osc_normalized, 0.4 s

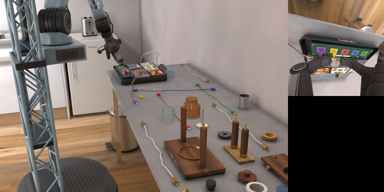R 479 223 116, 37 11 -92, 3 99 13, 21, tips 0 -24 158, 30 125 157, 0 20 160, -30 120 161. Base. Camera -250 -1659 599, 41 85 -33, 90 -44 -3

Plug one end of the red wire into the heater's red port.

[-0.018, -0.002, 0.319, -0.028, 0.060, 0.006, 0.73, 0.000, 0.009, -0.004, 0.000, 0.000, 0.000, 0.000, 0.000, 0.000, 0.000, -0.009, 0.007, 0.000, 0.000, 0.000]
